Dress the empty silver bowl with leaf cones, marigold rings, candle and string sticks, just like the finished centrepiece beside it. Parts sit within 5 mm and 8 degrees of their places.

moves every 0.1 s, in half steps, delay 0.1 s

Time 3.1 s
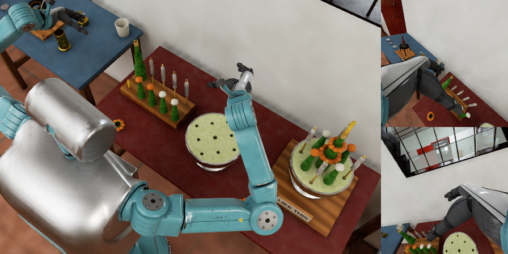C559 R530718428449553568580500560096t515488623i521606624m504606625e552742329 L408733496580559508531470410096t515512623i521394624m504394625e321737444

L500500500499500502500e503496503
Le503496503
hold
hold
hold
B500500495
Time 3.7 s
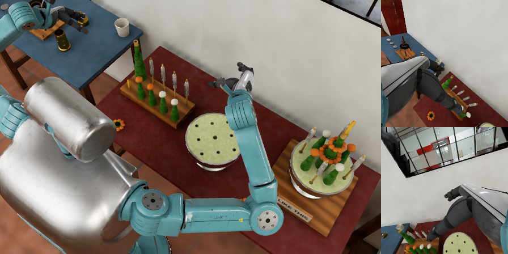C559 R530718428449553568580500560096t515488623i521606624m504606625e552742329 L408733496580560507531470410096t515512623i521394624m504394625e322737445

B500499484
B499499471
B499498459
B499498448
B499498439
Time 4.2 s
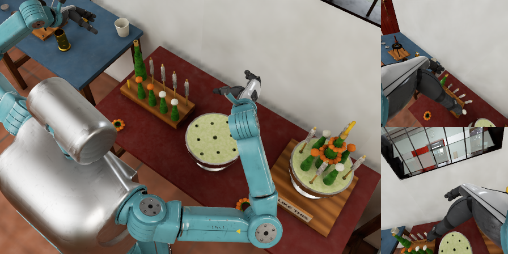C559 R537718416456553573586500551096t515488623i521606624m504606625e549742313 L423733497580560499522470407096t515512623i521394624m504394625e334737455

B498497432
B498497428
B498497425
B498497425
B498497428
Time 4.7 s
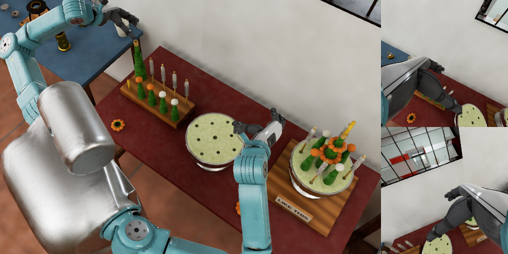C559 R552718378480553582597500524096t515488623i521606624m504606625e534742278 L465733488576560476494470405096t515512623i521394624m504394625e366736474

B499497433
B499498439
B499498448
B499498459
B499499471
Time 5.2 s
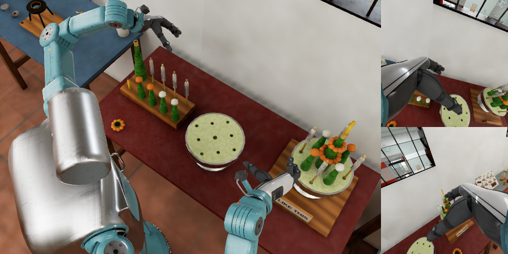C559 R555718348498553585600500503096t515488623i521606624m504606625e516742255 L494733474569560460474470408096t515512623i521394624m504394625e394736482

B500499484
hold
hold
hold
hold
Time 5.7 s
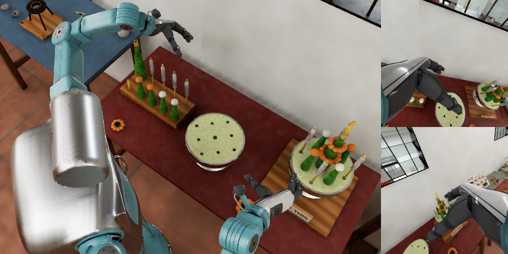C559 R555718345500553585600500500096t515488623i521606624m504606625e513742252 L498733472568560458471470409096t515512623i521394624m504394625e397737482

hold
hold
Lt507496501i500502501m500505500
Lt505492501m500515501
Lt503487502i501509502m499515501
Lt501484501i501508502m498509502
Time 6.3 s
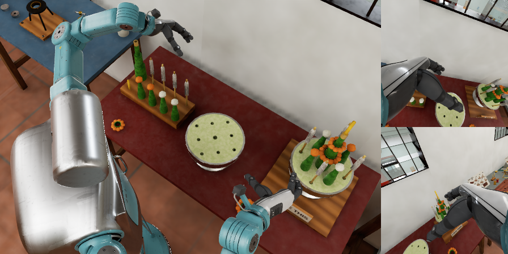C559 R555718345500553585600500500096t515488623i521606624m504606625e513742252 L498733472568560458471470409087t520504625i521398625m504406626e397737482

Lt501483500i500508502m500515499
Lt501486499i500508501m501515498
Lm502515498
Li500504500m501514497
Li500505500m500514496
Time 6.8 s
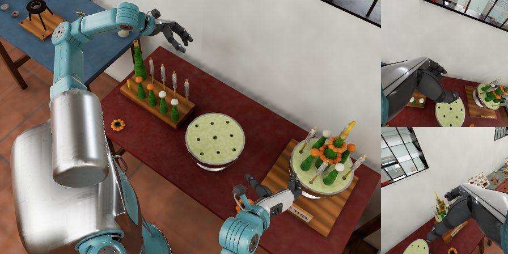C559 R555718345500553585600500500096t515488623i521606624m504606625e513742252 L498733472568560458471470409054t521486624i522410627m504424625e397737482

Li500505500m500513495
Lm500513494
Li500504499m500512493
Li500504499m500512493
R507508498 L499510502i499504499m501511492
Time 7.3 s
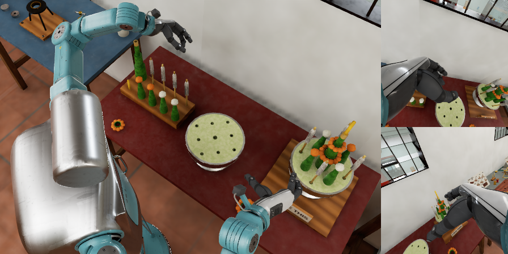C559 R555718345500553585600500500096t515488623i521606624m504606625e513742252 L498733472568560458471470409038t521485624i522418627m504447615e397737482

R520522496497500500500 L495526506i499505499m501510492
R534536495489498501500 L489550509503502503500m500510491
R546548492477498499500 L484574515506502505500m500509491
R553556493469496500500 L480592520508502509500m500508491
R555558492464496498500 L477598520512502513500m500508490
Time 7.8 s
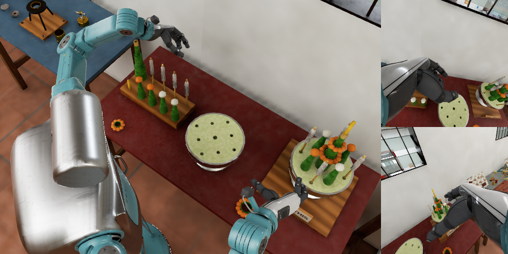C559 R564728343499564577600500502096t515488623i521606624m504606625e514743254 L495747475566563459471472409028t521485624i521422626m505462601e398756479

R555558492464498498500 L477600520517504517500m500507490
R555560492467498498500 L479600519518506518500m500506490
R549554492474498499500 L479598519518506518500m500505490e468532475
R538542493484498500500 L479598519520506520500m500503491
R524526494493500499500 L479598519520506520500m500501493
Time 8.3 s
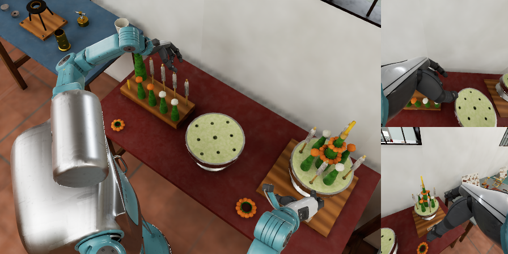C559 R577742340497581558600501504096t515488623i521606624m504606625e518743260 L488774481553578468470482406023t521485624i521422626m505472585e391768472

L480600517521506518500m500500495
L479600519521504518500m500499495
L479600519520504517500m500499496
L479600519520506517500m500498496e474510481
L479600519518506516500m500498496e479510482
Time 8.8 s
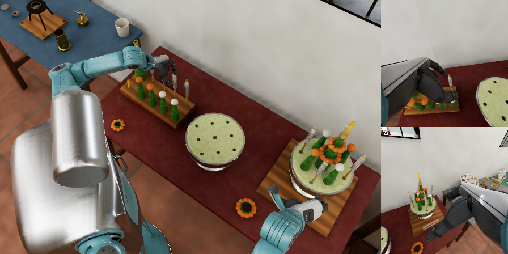C559 R578744340497582558600500504096t515488623i521606624m504606625e518743260 L483797485540589479468492406024t521485624i521422626m505471578e384773465

L479598519515504513500m500498496e483516480
L480596517511502509500m500498496e484522476
L483578514509502505500m500498497e488518477
L487552510m500498497e490512484
L492530506m500497497
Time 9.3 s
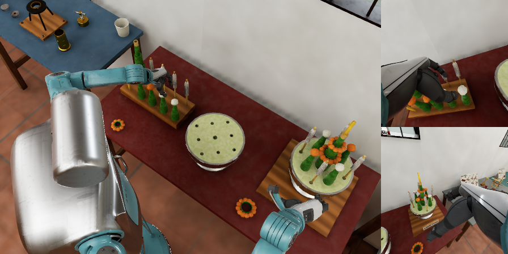C559 R578744340497582558600500504096t515488623i521606624m504606625e518743260 L478820490531594488465500406026t521485624i521422626m505467572e381777460

L496516505m500497497
L499508502m500497497
Lm500497497
L500502500m500497497
Lm500497497
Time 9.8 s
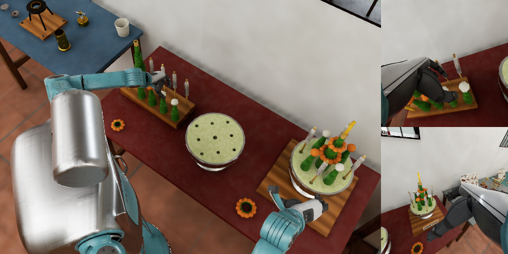C559 R578744340497582558600500504096t515488623i521606624m504606625e518743260 L477824491531594489465500406028t521485624i521422626m505462566e380778460

hold
hold
L507510498
L512520495
L521534491
L528542489
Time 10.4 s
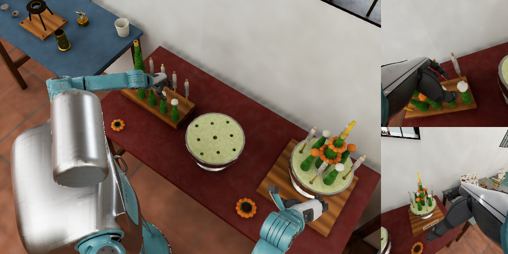C559 R578744340497582558600500504096t515488623i521606624m504606625e518743260 L480829489531594488465500406029t521485624i521422626m505460564e383780459

L528546489
L525544490
L518534492
L511522496
L506510500
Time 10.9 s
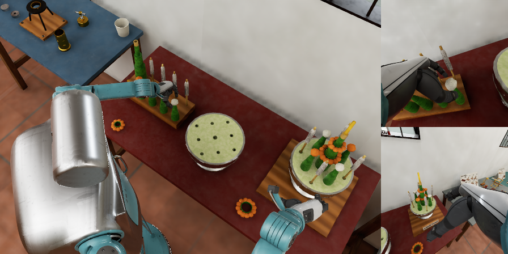C559 R578744340497582558600500504096t515488623i521606624m504606625e518743260 L485837488531594489465500406029t521485624i521422626m505460564e389787455

L503504500
hold
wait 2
Lt500487500i501509500
hold
Li500509500
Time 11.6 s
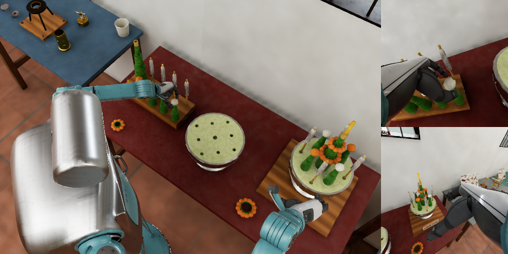C559 R578744340497582558600500504096t515488623i521606624m504606625e518743260 L485838488531594489465500406015t521475624i522430626m505460564e389787455

Lt500495500i500506499
Lt500496500i499509499
Lt500492500i499510499
Lt500489499
Lt500486498
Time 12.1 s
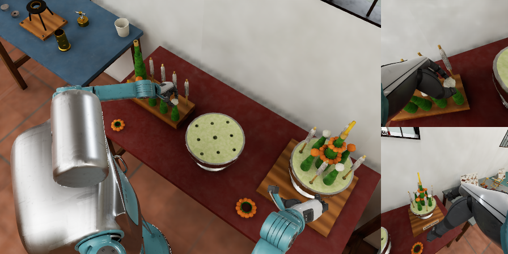C559 R578744339497582558600500504096t515488623i521606624m504606625e518743260 L485838488531594489465500406013t521474626i521432627m505460564e389787455

Lt500484496
hold
hold
L500484500
L500466500
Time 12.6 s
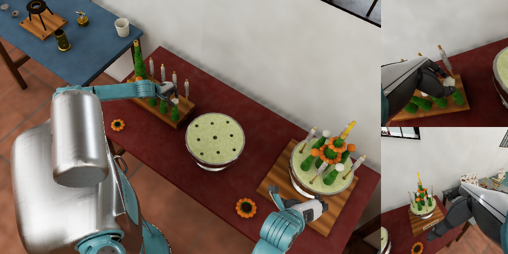C559 R578744340497582558600500504096t515488623i521606624m504606625e518743260 L485837488531594489465500406011t520471625i521430627m505460564e389787455

L500450500e496480520
L503440497e498476524
L509428487
L517418475499502502500
L525412461499506502500
